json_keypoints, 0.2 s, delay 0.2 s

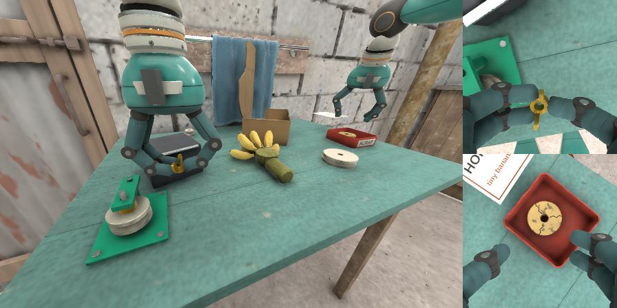R 570 -534 104, 24 -24 -94, -73 -69 -1, 59, tips 0 -39 145, 12 38 147, -12 38 147. L 397 -1 80, 1 -1 -100, -16 -99 0, 8, tips 0 15 129, 12 -9 130, -12 -11 130. Base. Head -15 26. Camera 186 -24 203, 87 -24 -43, -26 -97 0
{"right": {"points": [541.7, -505.3, 216.7, 598.8, -506.8, 104.0, 541.1, -561.2, 103.4], "thumb": [0.0, -38.7, 145.4], "index": [11.5, 37.7, 146.5], "middle": [-11.5, 37.8, 146.5]}, "left": {"points": [396.1, -0.2, 200.2, 394.5, -14.7, 80.3, 399.1, 13.0, 80.2], "thumb": [0.0, 14.9, 128.7], "index": [11.5, -9.4, 130.4], "middle": [-11.5, -11.0, 130.3]}, "base": [0.0, 0.0, 0.000], "head": [-0.264, 0.449]}

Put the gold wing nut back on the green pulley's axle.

{"right": {"points": [541.7, -505.1, 216.7, 599.0, -506.4, 104.0, 540.9, -561.3, 103.4], "thumb": [0.0, -38.5, 145.4], "index": [11.5, 38.5, 146.6], "middle": [-11.5, 38.5, 146.6]}, "left": {"points": [383.6, 61.0, 198.2, 379.4, 49.7, 78.2, 389.3, 71.9, 78.2], "thumb": [0.0, 12.7, 127.6], "index": [11.5, -7.9, 129.2], "middle": [-11.5, -9.2, 129.4]}, "base": [-0.1, -0.1, 0.000], "head": [-0.267, 0.449]}
